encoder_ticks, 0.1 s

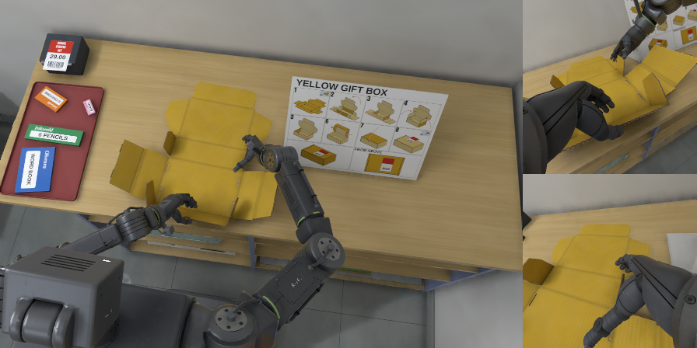R joints 48 35 -63 71 83 -44 43, 585 -112 71, -24 71 -66, 93 -3 -37, 81, tips 13 -26 93, 18 105 94, 3 106 95, -10 106 92, -24 101 75. L joints 8 27 -51 123 5 -62 70, 382 -13 75, -2 -50 -87, -100 3 0, 34, tips 13 -16 105, 18 -62 105, 3 -63 105, -10 -63 102, -23 -65 92. Torso joints 841. Base. Camera 76 -266 1303, 35 6 -93, 18 -98 0
2596,2452,1329,2861,2994,1551,2543,81,13,-26,93,18,105,94,3,106,95,-10,106,92,-24,101,75,2140,2357,1468,3446,2104,1337,2839,34,13,-16,105,18,-62,105,3,-63,105,-10,-63,102,-23,-65,92,841,0,0,2048

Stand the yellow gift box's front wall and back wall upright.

2595,2451,1328,2862,2993,1553,2543,81,13,-26,93,18,105,94,3,106,95,-10,106,92,-25,101,74,2131,2354,1458,3388,2086,1398,2845,34,12,-16,105,18,-63,105,3,-63,105,-10,-63,102,-23,-65,92,841,0,0,2048
